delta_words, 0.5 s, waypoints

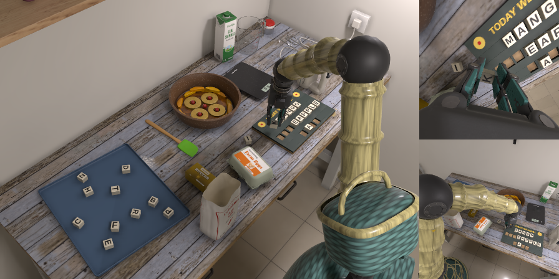R 293 1117 1142, -1 100 0, 99 1 -13, 27. Base. Camera 1217, 3 74 68, 100 -4 0

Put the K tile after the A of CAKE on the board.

R right 157 down 6 away 57 cw 26 tipright 1 close 27 B500500500
